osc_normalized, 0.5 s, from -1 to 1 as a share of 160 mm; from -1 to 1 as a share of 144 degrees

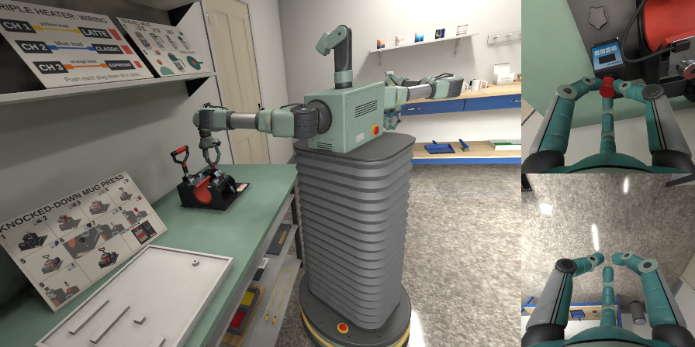R 104 -587 978, 0 0 -100, 100 -6 0, 14, tips 0 -15 147, 13 8 146, -13 7 146. L 626 311 970, 0 0 -100, -68 73 0, 17, tips 0 16 145, 15 -8 147, -13 -8 146. Base. Camera -535 843 1372, 75 -54 -38, -63 -76 -15

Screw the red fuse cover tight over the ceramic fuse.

[0.003, 0.002, 0.001, 0.000, 0.000, 0.000, 0.80, 0.000, 0.000, 0.000, 0.000, 0.000, 0.000, 0.000, 0.000, 0.000, 0.000, 0.005, 0.088, 0.000, 0.000, 0.000, 0.97, 0.000, 0.000, 0.000, 0.000, 0.000, 0.000, -0.006, -0.006, 0.002, 0.000, 0.000, 0.000]
